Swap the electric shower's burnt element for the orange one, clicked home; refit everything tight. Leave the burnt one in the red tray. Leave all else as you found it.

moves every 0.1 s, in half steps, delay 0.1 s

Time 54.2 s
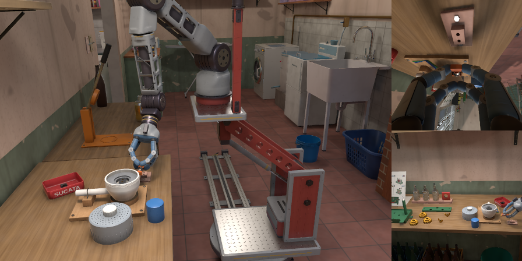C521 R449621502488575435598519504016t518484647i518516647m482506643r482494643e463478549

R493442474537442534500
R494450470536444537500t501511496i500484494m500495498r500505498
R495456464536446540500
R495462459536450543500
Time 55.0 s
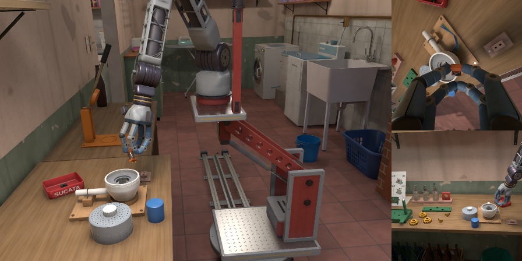C521 R446605489475593472545537582016t519484647i518516647m482506643r482494643e486466547

R495496447540458553500t500517493i500476489m500488494r500512494
R497504449541460554500t500519491i500474487m500485492r500515492
R498512450540462553500t500521490i500471485m500483491r500517490
R499518460535468547500t500522489i500469483m500481489r500519489
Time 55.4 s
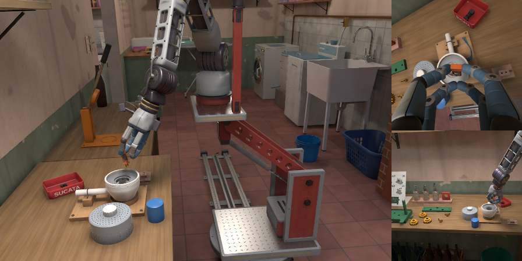C521 R445604478448584486505519598015t519484647i518515646m482506643r482495643e494474534

R498524474529476538500i500468483
R499536487517486522500t500519491i500472485m500484491r500516491
R500542497505496509500t500517492i500474487m500487493r500513493
R501530501t500511496i500483493m500495498r500505498
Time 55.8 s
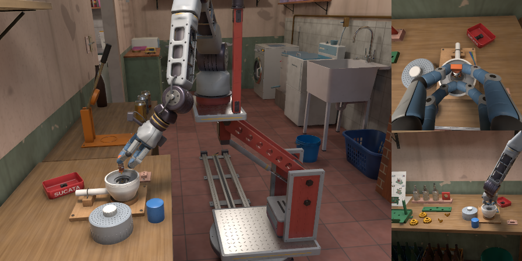C521 R444610474432573491488501599015t519484646i518515646m482505643r482495643e497484525

Rm500496498
R500502500m500495498
hold
hold
R501502501501496499500
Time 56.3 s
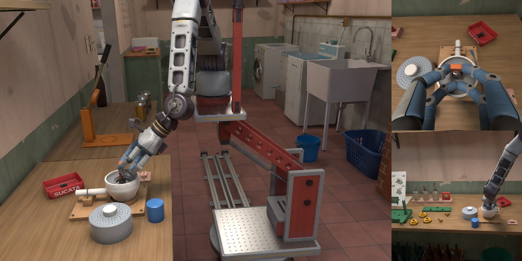C521 R444613474432573491488501599016t519483647i518515646m482506643r482494643e497485524

R500506503501494499500
R499508501501496499500
R500508500
R500508500
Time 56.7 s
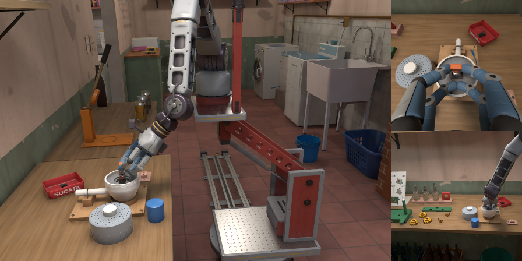C521 R444614474433573490485501599016t519483647i518515646m482506643r482494643e497485524

R500508500
Ri501484494m500495498r500505498
R500502500
hold
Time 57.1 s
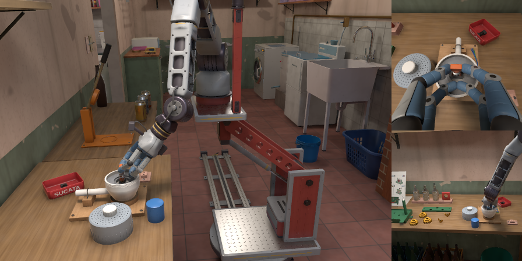C521 R444615474433573490485501599016t519484647i518516647m482506643r482494643e497486523

hold
R500506500
R500512500
R500516500
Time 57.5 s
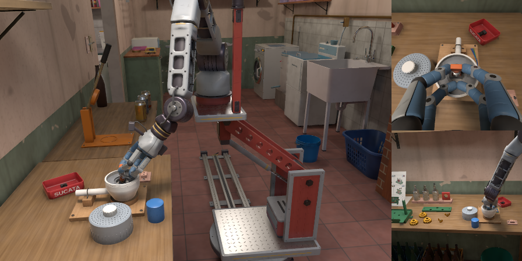C521 R444616474433573490485501599016t519484647i518516647m482506643r482494643e496487523

R500516500
R500522500t499513495i501481492m500492496r500508496
R499522501t499516494i501478490m500489495r500511495
Rt499518492i501474488m500486493r500514493
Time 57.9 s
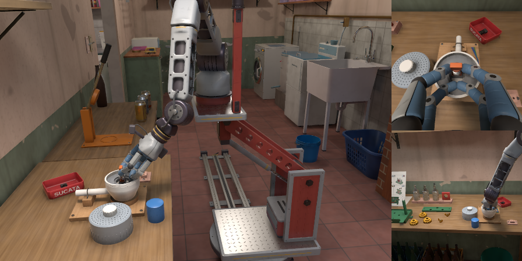C521 R444618474432573489485501599016t519484647i518515646m482506643r482494643e496488522

Rt500522490i500472486m500483491r500517491
R500512503t500524489i500469484m500480489r500520489
R500504503t500525488i500467482m500479488r500521488
R501496501
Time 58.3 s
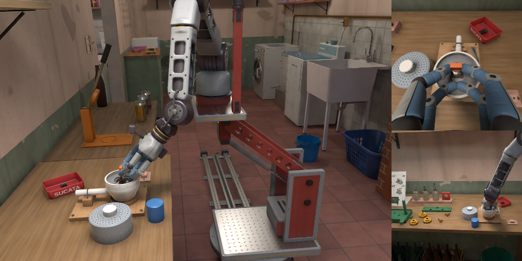C521 R444618474433573489485501599015t519484647i518515646m482505642r482495642e496488522

R501490501t500524488
R500490500
Rt500518492i500475489m500488494r500513494
Rt500511496i500485494m500496499r500504499
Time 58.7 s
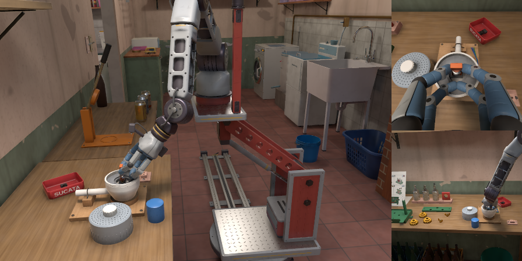C521 R444616474433573490485501599015t519485647i518515646m482505642r482495642e496487523

hold
R500502500
R500514500m500496498
R500528500
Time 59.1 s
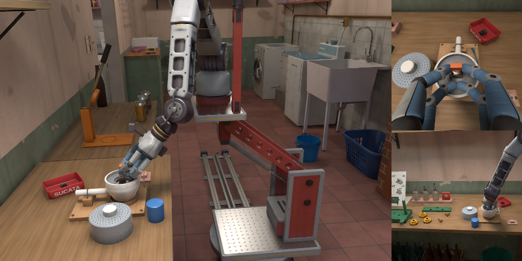C521 R444616474433573490485501599016t518484647i518516647m482506643r482494644e496488522

R500530500
R501534501t500513495i500482493m500493497r500506497
R500536503t500516493i500478490m500489495r500510495
Rt500519491i500474488m500485493r500514493
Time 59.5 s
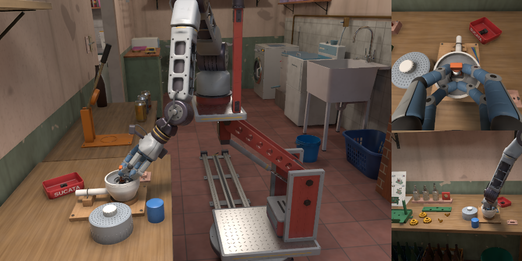C521 R444618474432573490485501599016t519484647i518516646m482506642r482495642e496489521

Rt500522489i500469484m500481490r500518490
R501532504t500525487i500465480m500477487r500522487
R501524504t500527485i500462478m500475485r500525485
R503514503t500528485i500461477m500474485
R503504503r500525484
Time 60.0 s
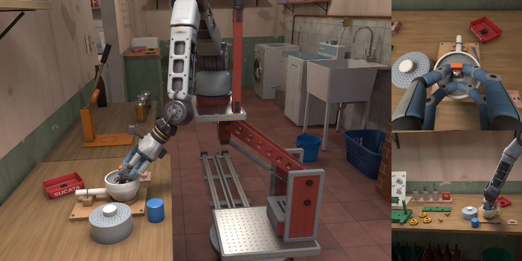C521 R444618474433573489485501599015t519485646i518516646m482505641r482495642e496488522

R503498503
R501496501
Rt499526486i500463478m500476485r500525485
Rt499521490i500470485m500483491r500518491
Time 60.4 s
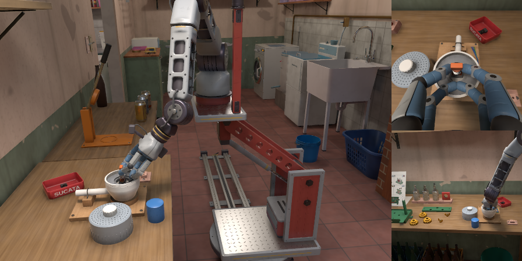C521 R444617474433574490485501599015t519485646i518516646m482505642r482495642e496488522

Rt500514494i500479491m500491496r500509496
Rt500509496i500486495m500496498r500505498
R500502500t500503499i500495499m500498499r500502499
Rt500501500i500499500m500499500r500501500
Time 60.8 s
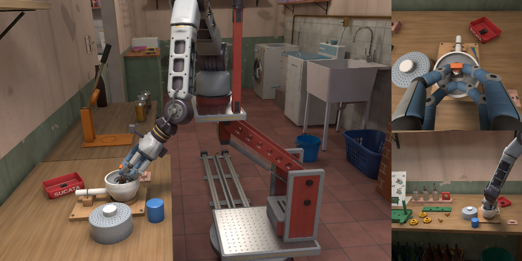C521 R444617474433573490485501599016t518484646i518516646m482506643r482494643e496488522

R500502500t500501500i500500499m500499500r500500499
Rt500500499i500500499m500500499r500500499
R500500500t500500499i500500499m500500499r500500499
R500496500t500498499i500502499m500503499r500498499
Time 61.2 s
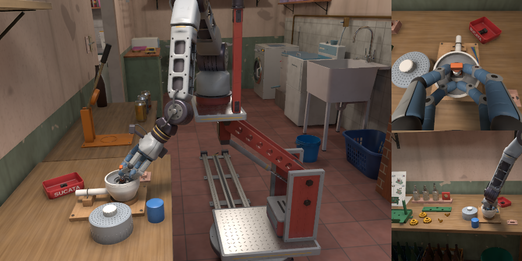C521 R444617474433573490485501599020t518483647i518518646m482506643r482493643e496488522

R500488500t500496500i500504500m500504500r500497500
R499478501
R497472500t500498500i500502500m500507502r500493502
R499470499i500500501m500508503r500492503
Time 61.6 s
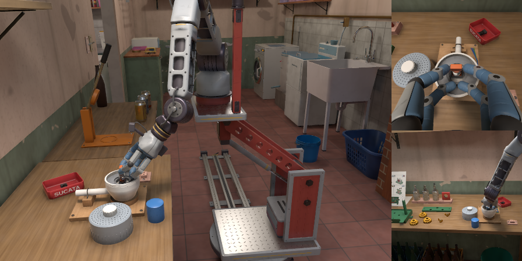C521 R444614474433573490485501599026t518479646i518521646m482510643r482490643e497485524

R499480499i500499500m500508503r500492503
Rm500506502r500494502
Rm500504501r500496501
Rm500503501r500497501
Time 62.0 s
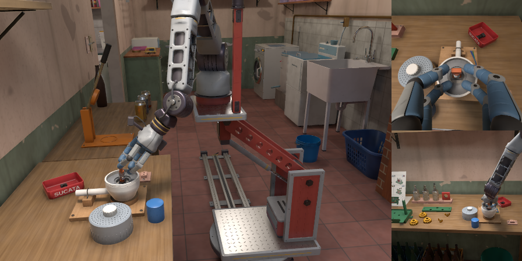C521 R444611474433573490485501599026t518479646i518521646m482519646r482482646e497483525

Rt500501500i500499500m500500501r500500501
R500504500t500504501i500496501m500497501r500504501
R499506499i500496500m500496500
R499506499t500504500i500495500m500495500r500505500
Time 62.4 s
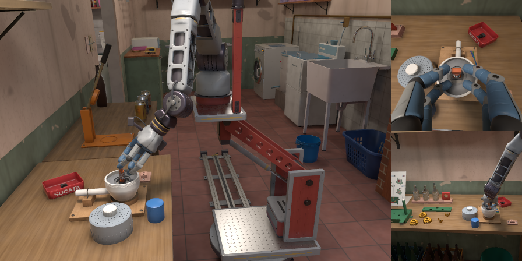C521 R443612474433573490485501599020t518482647i518518647m482518647r482483647e497484525

Rt500506500i500494500m500495500r500506500
Rt500506500m500495500r500506500
Rt500505500i500495500m500495500r500506500
Rt500506500i500494500m500495500r500506500
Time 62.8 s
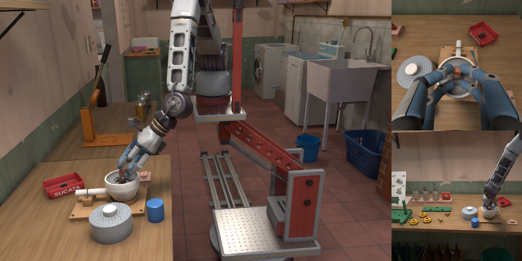C521 R443612474433573490485501599008t518488647i518513647m482512647r482489647e497484525

Rt500506500i500494500m500495500r500506500
R500502500t500503500i500497500m500495500r500506500
R500506500t500500499i500499499m500494500
R497512500t500514493i500479489m500483491r500518490
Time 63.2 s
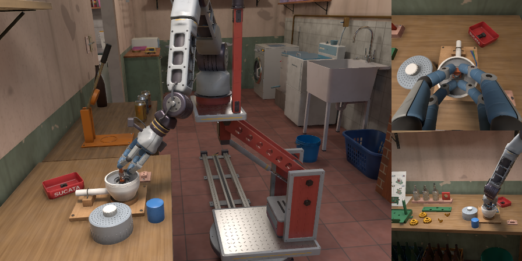C521 R443612474433573490485501599005t519490648i518511648m482508647r482494648e497484524

R496518498t500527484i500463476m500467477r500534476
R494522500t500536476i500452462m500457463r500544461
R494526500r500542463
Rm500459466r500542464
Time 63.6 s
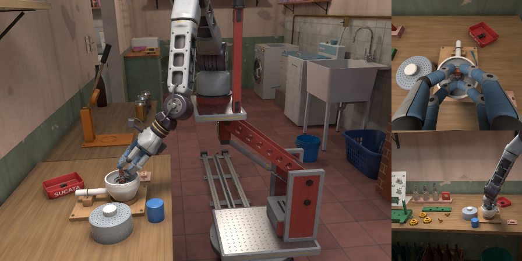C521 R443613474432572490486501599005t519491647i518512647m482505645r482496646e497485524

hold
hold
R497512500t500532479i500455467m500463471r500538469
R500500500t500516490i500473484m500481487r500519486
R500498500t500496498i500499497m500506499r500493499
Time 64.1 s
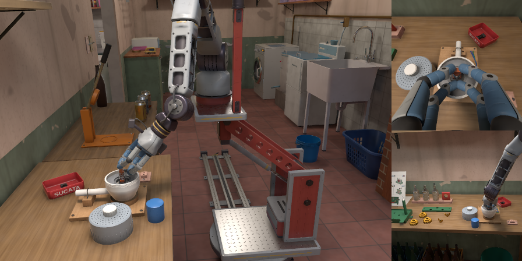C521 R443613474432572490486500599005t519491647i518511647m482505645r482496646e497485524

Rt500488499i500509499m500515501r500483501
Rt500487500i500512500
R503502500t500490501
R501506501t500497501i500505501m500505501
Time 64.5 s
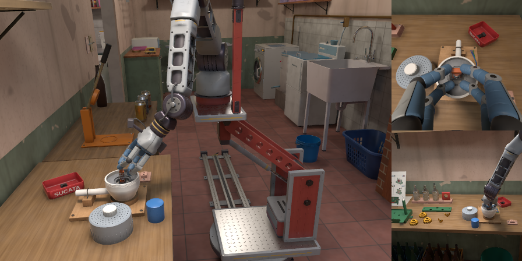C521 R443613474433573490485501599024t519479646i518519646m482518646r482482646e497485524

R500512500t500501500i500501500
R500514500t500501500i500499500
R501516499
R503512500
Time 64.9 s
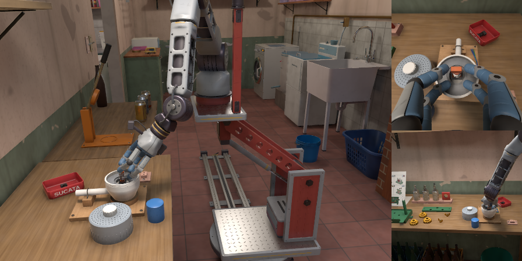C521 R444615474433573490485501599027t519479646i518522646m482521646r482479646e496486523

R500506500
hold
hold
R500502500t500503500i500497500m500497500r500503500
Rt500506500i500496500m500495500r500505500
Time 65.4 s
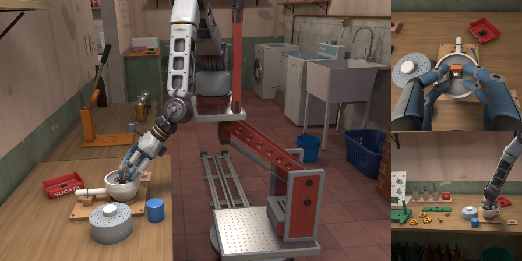C521 R444616474433573490485501599027t519479646i518521646m482521646r482479646e496487523

Rt500504500i500496500
R500498500t500504500i500496500m500495500r500505500
Rt500499500i500495500m500495500r500505500
Rt500507498i500490497m500491497r500509497
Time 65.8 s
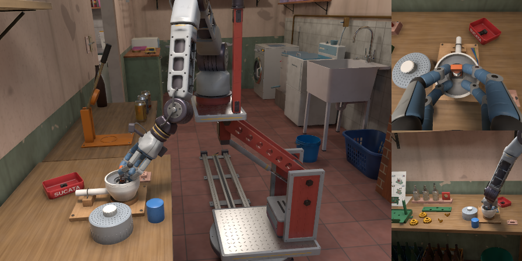C521 R444616474433573490485501599019t519482647i518518647m482516646r482484646e496487523

R500498500t500520491i500472486m500474486r500526486
R500496500t500532482i500459473m500462473r500538473
Rt500531482i500459472m500468477r500532477
Ri500459473m500470479r500530479
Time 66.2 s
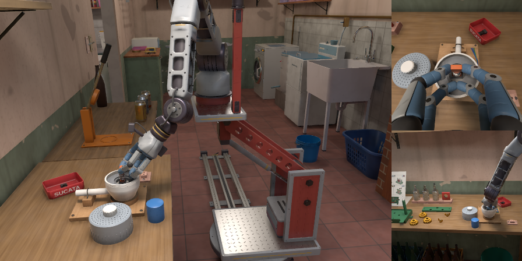C521 R444616474433574490485501599015t519485646i518515646m482505642r482495642e496487523

Rt500530483i500460474m500471480r500529480
Rt500529484i500460475m500471481r500529481
Rt500523489i500468483m500477487r500523487
Rt500508497i500488496m500492496r500508496
R500498500t500499500i500500501m500500499r500500499
Ri500501500m500500499r500500499
R500500500t500500499m500500499r500500499
Rt500500499i500500499m500500499r500500499
R500496500t500498500i500502499m500502500r500498500
R500478500500502500500t500493500i500506499m500510502r500490502
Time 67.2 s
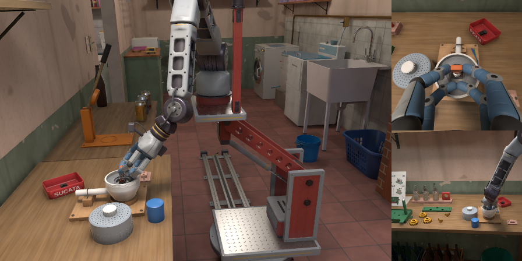C521 R444616474433573490485501599020t519482646i518518647m482507642r482493642e496487523

R503460497499506496500t500489500i500511499m500516503r500484503
R515456487495520486500t500488500i500512500m500520503r500480503
R528466472491536473500t500488501i500512501m500519503r500481503
R543488453486550461500t500489501i500511501m500517502r500483502
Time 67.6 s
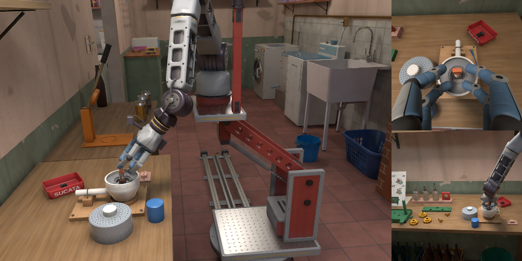C521 R445609472437577494495504600042t519470646i518528646m482524645r482476645e498482526

R554510443484556455500t500491500i500510500m500513501r500487501
R558530439482560454500t500495500
R557540443481562452500i500504500
R551552449483562451500m500502500r500498500
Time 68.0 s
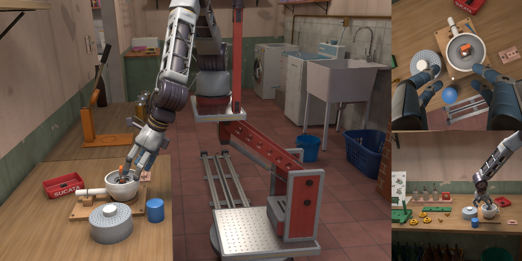C521 R457612461463593505537510592063t519460647i518539646m482538647r482462647e496489522

R543558455481560452500
R530560467484554458500
R518552481486542467500
R507534493492524480500
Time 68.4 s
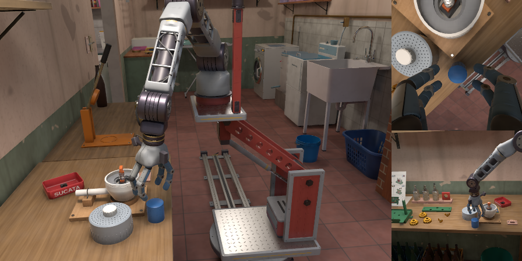C521 R466623452494600502572503569064t519460647i518540647m482540647r482461647e489498518

R503514500
hold
R499500501500502500500
hold
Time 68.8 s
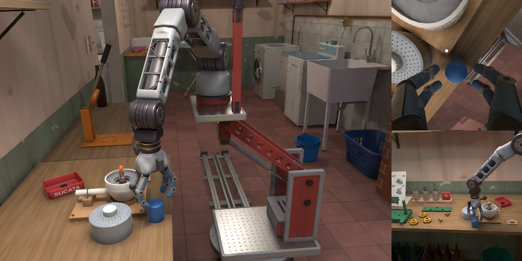C521 R467626452500600500577500564064t519460647i518540647m482540647r482460647e488499517

R500500500500500500500
R500502500t500502500i500498500m500498500r500502500
R501514499t500505500i500495500m500495500r500505500
R501526499t500508500i500491500m500491500r500509500
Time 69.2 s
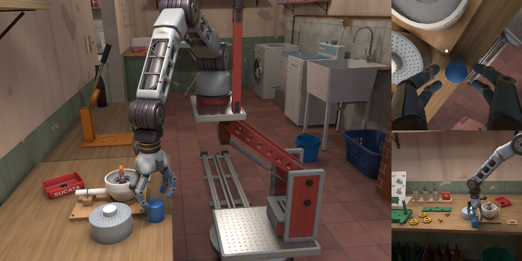C521 R467627452500600500577500564061t519462647i518539647m482538647r482462647e488500517

R501534499t500510500i500489500m500489500r500511500
R500530500t500511500i500488500m500488500r500512500
R500518500t500504499i500495499m500495499r500505499
R500506500t500516495i500478493m500478493r500522493
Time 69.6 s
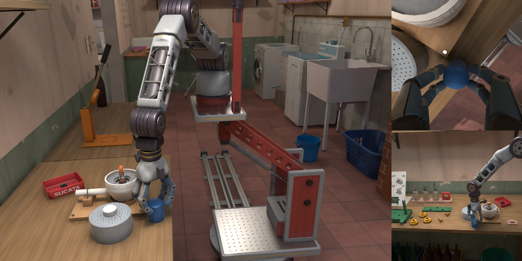C521 R467632451500600500577500564038t519473647i518527647m482526647r482474647e487504515

Rt500503500i500498500m500498500r500502500
Rt500506499i500492498m500492498r500509498
Rt500518494i500474490m500474490r500527490
Rt500530486i500458478m500458478r500542478
